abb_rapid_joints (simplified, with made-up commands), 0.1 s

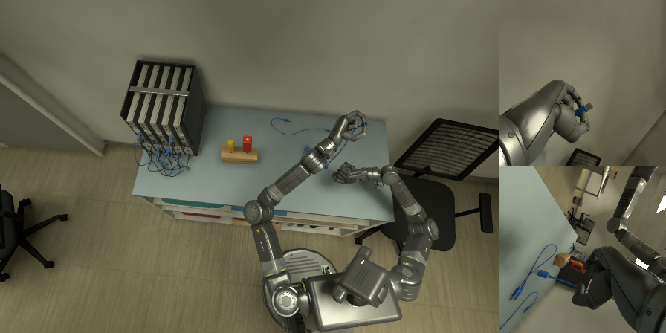R joints 56 47 -33 103 109 -57 -117, 557 -125 184, 77 52 -37, -56 83 0, 18, tips 17 24 106, 17 70 108, 6 43 74, -10 41 66, -21 39 59. L joints 98 11 -48 80 58 -28 93, 582 -123 554, -1 -100 6, -94 -1 -35, 2, tips 17 -34 107, 19 -56 107, 6 -46 62, -10 -43 55, -22 -42 51. Torso joints 195. Base. Camera 175 339 1354, 35 -5 -93, -13 -99 1
T_ROB_R: MoveAbsJ [56.1,46.8,-32.8,102.7,109.0,-56.9,-116.8], v10, fine, tool0;
T_ROB_R: g_MoveTo 17.6;
T_ROB_R: Set_thumb [17.4,24.0,106.1];
T_ROB_R: Set_index [17.4,69.7,107.7];
T_ROB_R: Set_middle [6.1,43.4,74.2];
T_ROB_R: Set_ring [-10.1,40.5,66.0];
T_ROB_R: Set_little [-21.4,39.1,59.1];
T_ROB_L: MoveAbsJ [97.5,11.1,-47.8,80.5,58.0,-27.6,92.6], v10, fine, tool0;
T_ROB_L: g_MoveTo 1.8;
T_ROB_L: Set_thumb [17.5,-34.0,107.0];
T_ROB_L: Set_index [18.8,-56.0,106.8];
T_ROB_L: Set_middle [6.3,-45.6,62.0];
T_ROB_L: Set_ring [-9.9,-43.3,55.5];
T_ROB_L: Set_little [-21.7,-41.6,50.6];
Set_torso [195.0];
Set_base [0.0,0.0,0.0];

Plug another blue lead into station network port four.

T_ROB_R: MoveAbsJ [58.2,41.1,-32.9,89.6,116.2,-69.6,-131.8], v600, fine, tool0;
T_ROB_R: g_MoveTo 17.8;
T_ROB_R: Set_thumb [17.3,23.8,106.1];
T_ROB_R: Set_index [17.4,69.8,107.7];
T_ROB_R: Set_middle [6.1,43.9,74.5];
T_ROB_R: Set_ring [-10.2,40.6,65.2];
T_ROB_R: Set_little [-21.1,39.1,59.2];
T_ROB_L: MoveAbsJ [97.5,11.1,-47.8,80.4,58.1,-27.5,92.5], v10, fine, tool0;
T_ROB_L: g_MoveTo 0.0;
T_ROB_L: Set_thumb [17.6,-39.2,105.0];
T_ROB_L: Set_index [20.1,-50.0,102.8];
T_ROB_L: Set_middle [6.3,-45.7,61.9];
T_ROB_L: Set_ring [-10.2,-42.7,55.9];
T_ROB_L: Set_little [-21.1,-40.8,51.4];
